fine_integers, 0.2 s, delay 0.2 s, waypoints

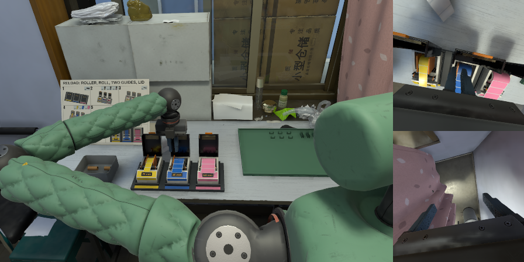R 755 -518 277, 0 0 -100, 0 -100 0, 110. L 591 430 102, 0 0 -100, 0 -100 0, 12. Base. Camera -219 263 726, 83 8 -56, 6 -100 -4
75510,-51847,27737,-31414,-5,33,11000,59129,42981,10196,-31367,-19,38,1177,0,0,0

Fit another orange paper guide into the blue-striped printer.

75468,-51884,27756,-31410,-4,15,11000,60660,38860,16878,-31350,44,-88,1177,-43,-1,0
